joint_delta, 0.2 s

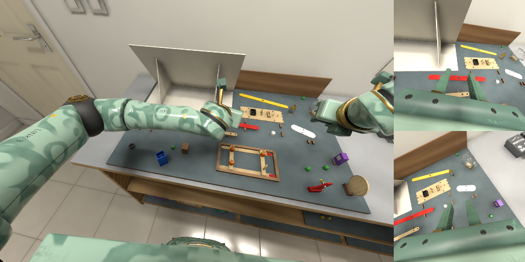R joints 83 72 -78 133 -164 102 50, 475 -338 181, 59 -20 -78, -33 -94 -1, 29. L joints 78 12 -90 105 42 -91 -73, 539 -69 142, 79 -28 -54, -34 -94 0, 40. Torso joints 332. Base. Camera 144 4 511, 62 6 -78, 9 -100 0

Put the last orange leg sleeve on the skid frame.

R500500500501499501500500 L500500500501500500500500 B520552539
